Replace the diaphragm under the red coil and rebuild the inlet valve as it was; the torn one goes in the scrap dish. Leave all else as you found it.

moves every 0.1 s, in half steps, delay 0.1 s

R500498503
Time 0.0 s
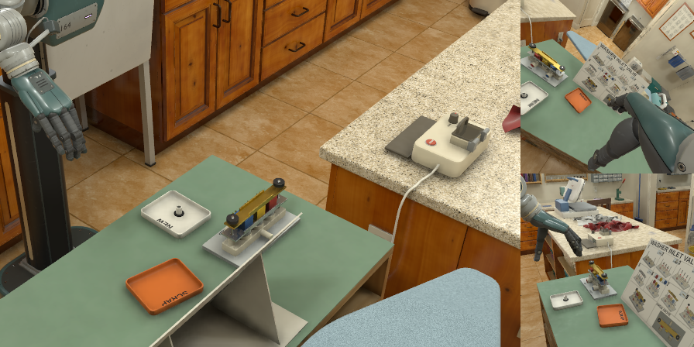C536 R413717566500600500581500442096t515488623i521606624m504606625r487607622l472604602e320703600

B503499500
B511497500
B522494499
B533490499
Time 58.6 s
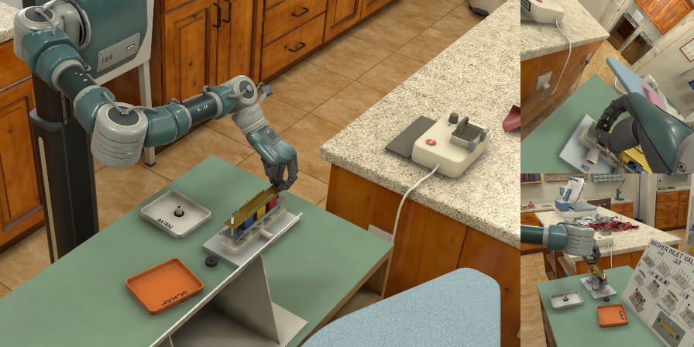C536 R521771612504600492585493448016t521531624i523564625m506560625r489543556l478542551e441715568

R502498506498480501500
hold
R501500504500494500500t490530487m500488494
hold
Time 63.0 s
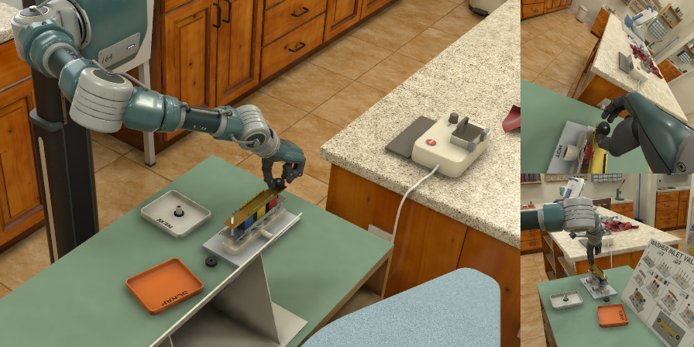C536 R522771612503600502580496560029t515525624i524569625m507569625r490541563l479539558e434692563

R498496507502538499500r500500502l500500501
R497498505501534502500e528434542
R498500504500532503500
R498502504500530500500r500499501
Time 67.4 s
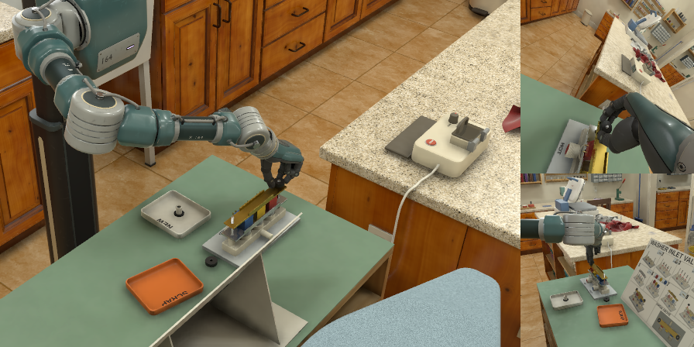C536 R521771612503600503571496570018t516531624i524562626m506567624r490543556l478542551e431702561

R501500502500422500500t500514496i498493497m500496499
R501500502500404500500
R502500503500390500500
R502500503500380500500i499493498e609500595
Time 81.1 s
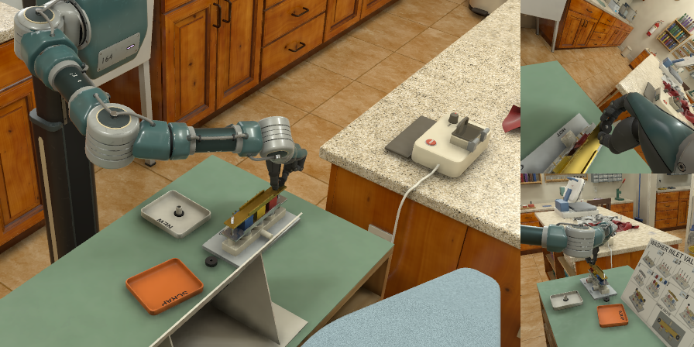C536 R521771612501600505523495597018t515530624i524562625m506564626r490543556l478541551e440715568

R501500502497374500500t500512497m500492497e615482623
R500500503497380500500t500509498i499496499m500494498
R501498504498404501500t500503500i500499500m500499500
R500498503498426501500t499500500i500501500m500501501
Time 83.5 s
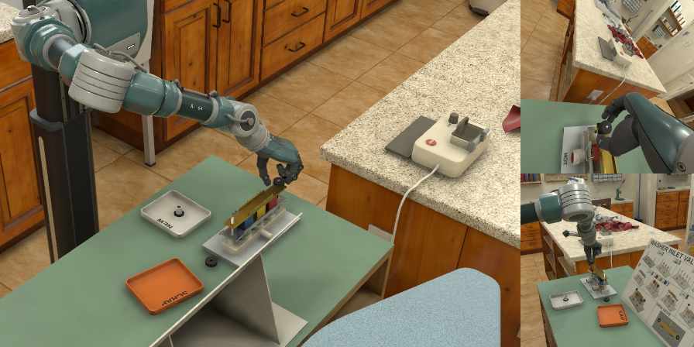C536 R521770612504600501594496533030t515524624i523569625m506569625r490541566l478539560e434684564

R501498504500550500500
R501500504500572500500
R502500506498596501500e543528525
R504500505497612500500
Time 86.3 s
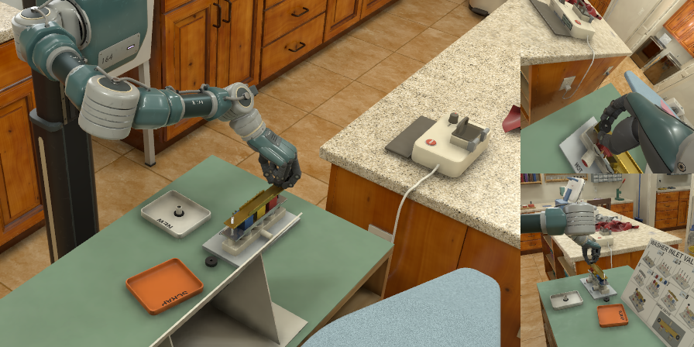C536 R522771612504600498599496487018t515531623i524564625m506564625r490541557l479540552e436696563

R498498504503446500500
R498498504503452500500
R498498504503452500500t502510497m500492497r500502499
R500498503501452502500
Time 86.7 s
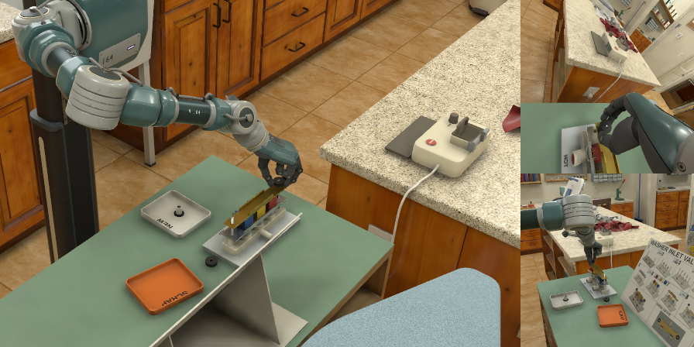C536 R522771612504600500595496532018t515531623i524564625m506564625r490542556l478541551e433690562

R501498504501450502500e491568489
R499498506501448502500
R498498504502446499500e493602498
R498498504500442500500e506598511
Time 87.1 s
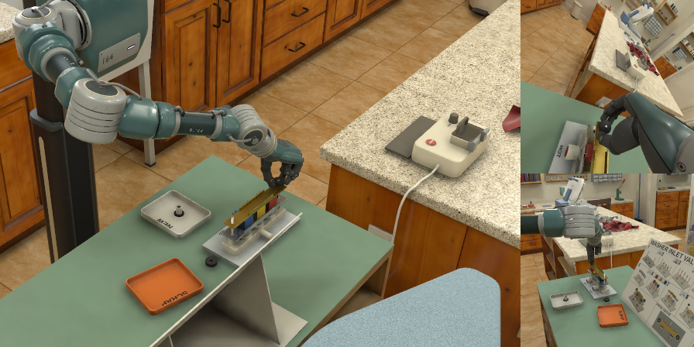C536 R522770612503600502577496564018t516530623i524563625m506563625r490543556l478541551e431699561

R497500502501428502500
R498500501501410502500
R500500503501396502500
R500500503500384500500
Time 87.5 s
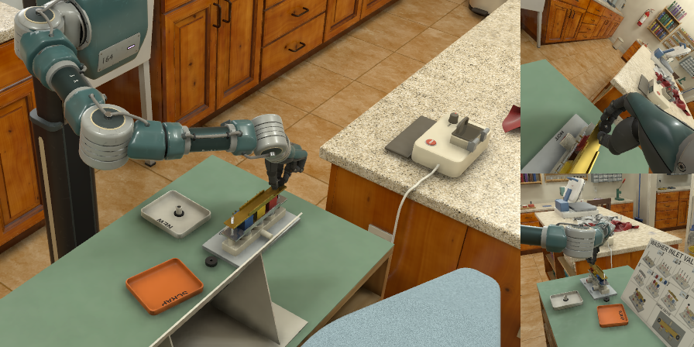C536 R522770612502600504536496593018t516530623i524563625m506563625r490543556l478541551e437714565

R500498503500378500500e614490609
R500498503498376501500
R500498503497388500500t500507499i499497499m500497499
R498498501498414501500t500501500i500499500m500499500
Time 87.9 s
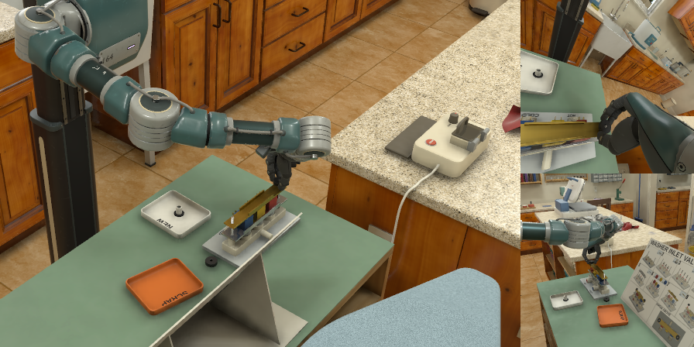C536 R522771612498600505453495588018t517530623i524563625m506563625r490543556l478541551e458714586

R498498501498436501500t499499500i500501500m500501500
R498500501497444500500t499499500i500501500m500502500e534484575
R497500500497450500500t499498500i500502500m500503500e528476564
R497498500497502500500i500502500
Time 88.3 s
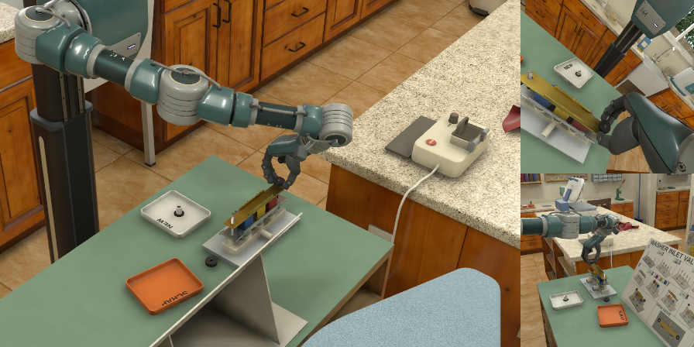C536 R522771612496600504415495552021t517528624i524565625m506564625r490543556l478541551e468711604

R496496501497568500500t499498500m500502500
R492498496499610498500t500500499
R492496496500624500500i500501500e413498357
R493494501500626500500t499500500m500502500r500499502l501498503e397494367
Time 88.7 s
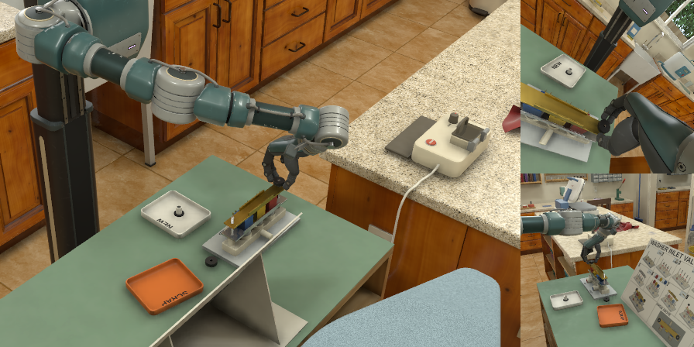C536 R522771612497600503436496577025t516526624i524567625m506567625r490543556l478541551e463709593

R495492504500626500500t499499501i500501500r500498506l501497503
R497494505502622499500i500501500r500498506e396482404
R498494507503616498500t500499501l500500504
R498494507502602496500t500499500r500500502l500500503e436450451
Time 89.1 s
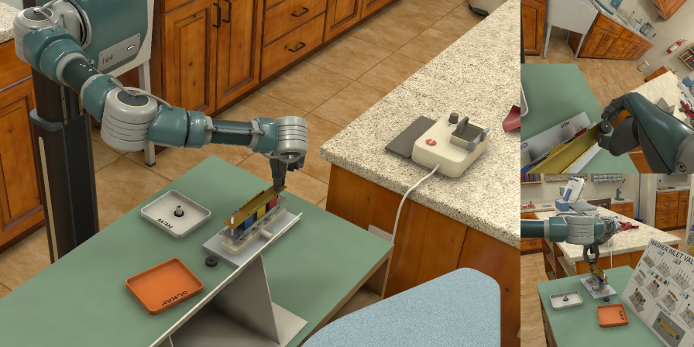C536 R521770611500600503519497598027t515526624i524568625m506569625r490541560l479539554e443706569

R501494507502582496500r500500502
R501496507502564499500r500500502l500500502
R501498507502556499500r500500502e502422509
R501498507500554497500r500500502l501500502
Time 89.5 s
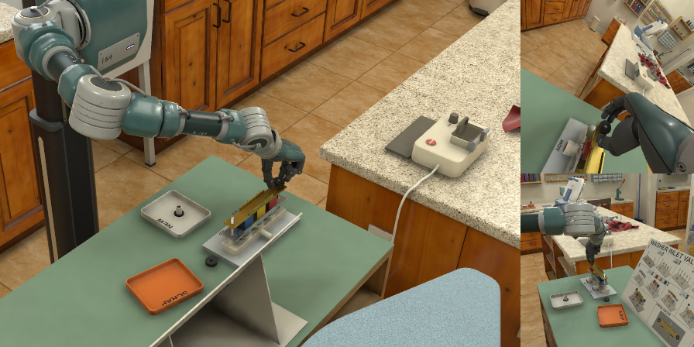C536 R521770612502600503572497569028t515525624i524568625m506569625r490541563l478539557e434694562

R499496506499544498500
R499498506500530500500r500499501
R498498504501524502500r500499501l500500501e532432554
R494502505501522502500e521458537
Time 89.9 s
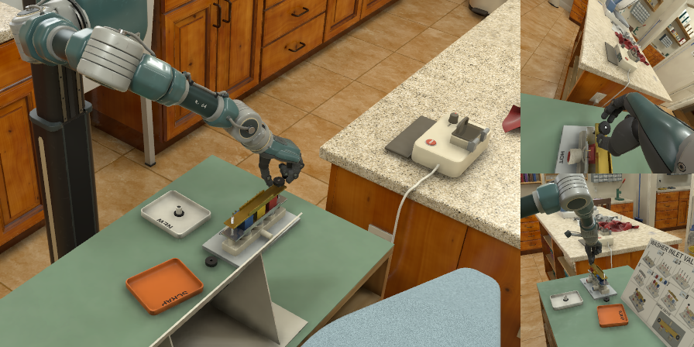C536 R522770612504600501590496544028t515525624i524568625m506569625r490541565l479539559e439673571

R497500505500522500500e502494506
R498500504500522500500
R498498501500522500500
R500500503500522500500
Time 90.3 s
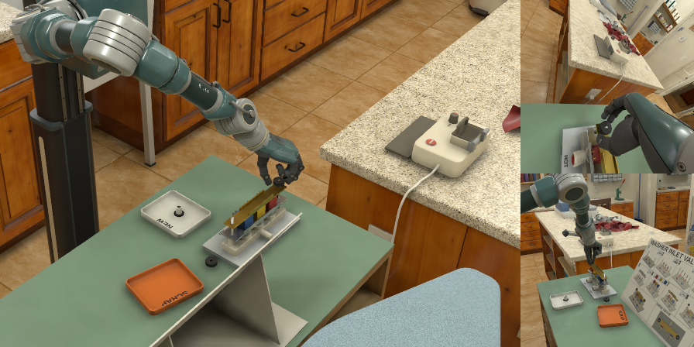C536 R521770612504600501595496530028t515525624i524568625m506569625r490540566l479539560e440670573

R501500504500522500500
R501500504498522501500
R500500503498522501500
R500500503498546501500
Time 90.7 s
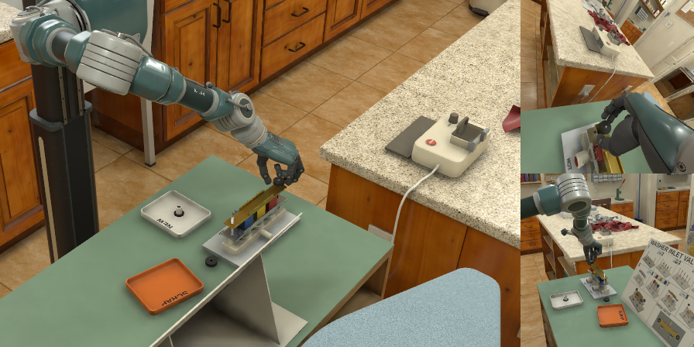C536 R522770612504600501599496514028t515525624i524568625m506569625r490540566l479539560e438677569

R500500503500584500500
R501500504499610498500e555538533
R502500506497620500500
R505500506497624502500e582520575
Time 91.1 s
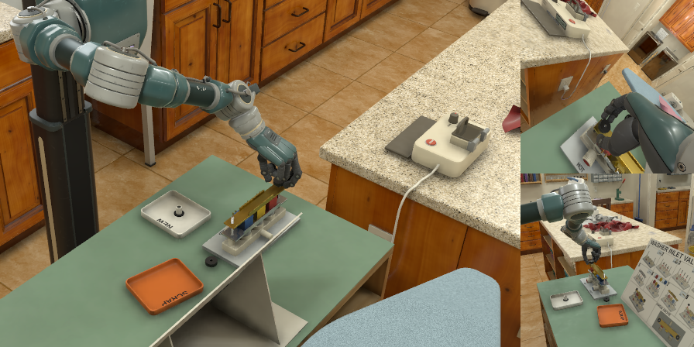C536 R521770612504600499592496462028t515525624i524568625m506569625r490540566l479539560e443684570

R502502503498624501500e579530580
R501500502497624502500
R500500503498624501500e559568571
R501500504498624501500t500504500i500495500m500495500
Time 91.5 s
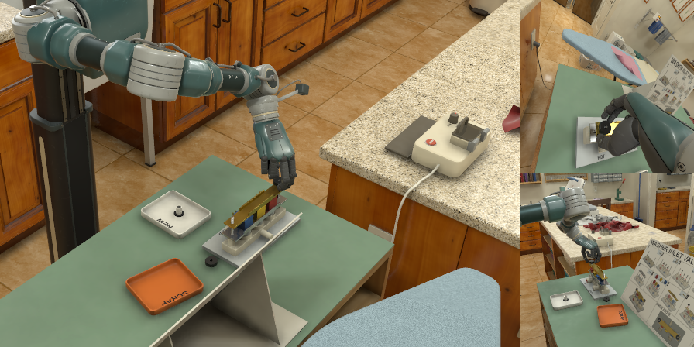C536 R522770612502600496528496404028t515525624i524568625m506569625r490540566l479539560e458690585

R500504503500624503500e535606564
R498504501500598503500i500495500m500495500e527576553
R496506501500550503500t499504500i500495500m500499499
Rt500499500i500499500m500499500
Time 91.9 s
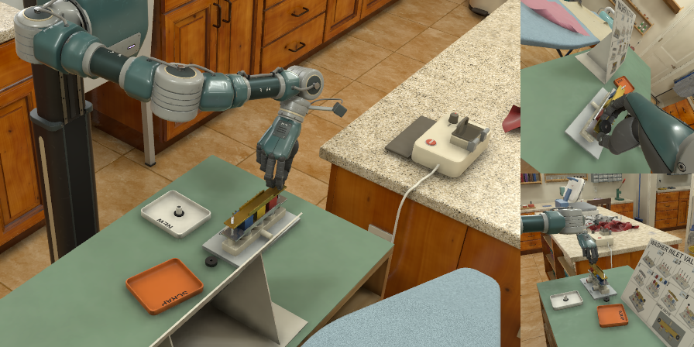C536 R522771612498600497448496415022t515528624i524564625m506566626r490540566l479539560e466707597

Rt500504499i499498499m500496499r500500499l500500499
R497500502500500500500t501509498i499496499m500493498r500500497l501500497
Rt500508498i499496499m500495498
Rt500508498i499495499m500495498r500500497l501501497
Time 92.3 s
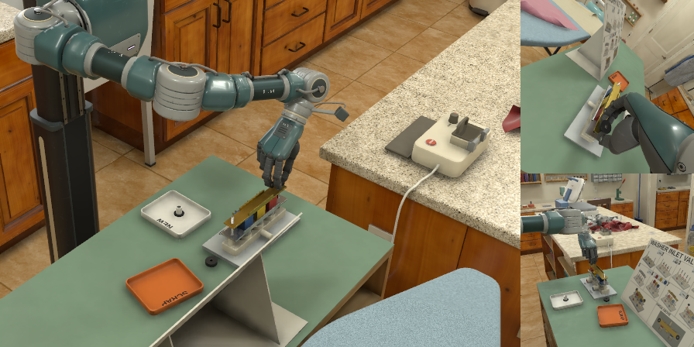C536 R522770612497600496443496418020t515529624i524563625m507565626r490540565l479539559e466707598

R498500504500472500500r500500497l501500497
R497500502500426500500e474502454
R495498504502390499500t500508498i499495498r500500497l500500498e461504431
R495498504502378499500t500509498i499494498m499494498r500500497l500500498
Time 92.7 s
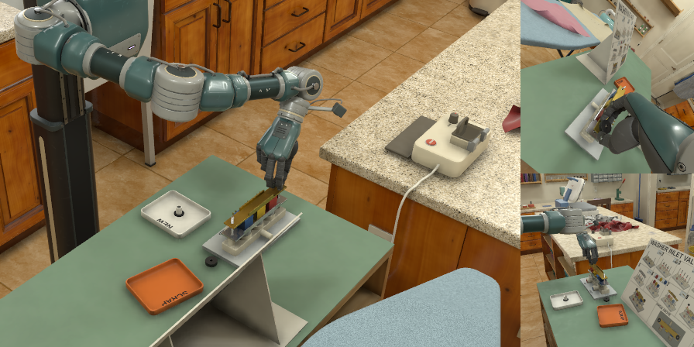C536 R522770612498600496463495407019t516530624i524563626m507565625r490540561l480539555e464707594

R495498504500376500500t500511497
R495498504500376500500t500512497i499493498m499493498r500501498l500501498e437458420
R495500504502376499500
R494498502502376499500t499511497e414472420
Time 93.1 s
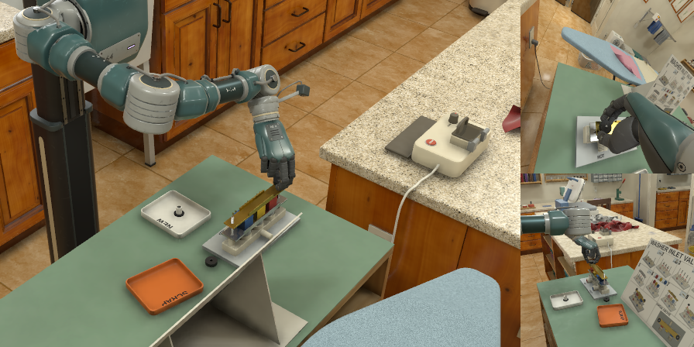C536 R522770612502600496548496413018t516530624i524563625m506564625r491540558l479539553e453702578

R494498502502380499500m501493497r499501499l500501499
R497500502502386499500e429474449
R495500504502398499500
R497498502502420499500r500501499l500501499
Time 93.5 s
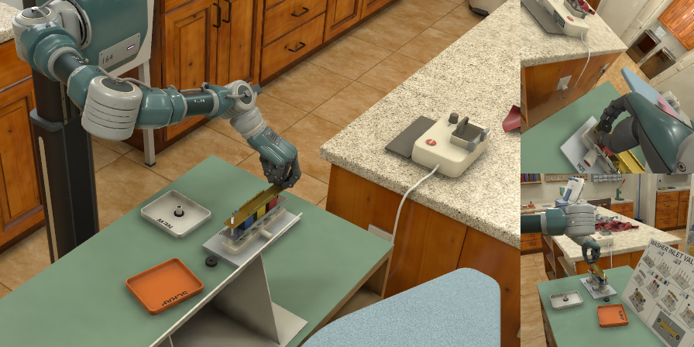C536 R522770612503600499598497479018t516531624i524563625m506565625r490541557l478541551e437697564

R497500502502438499500
R497498502502448499500
R498498501502452499500
R498500501502452499500
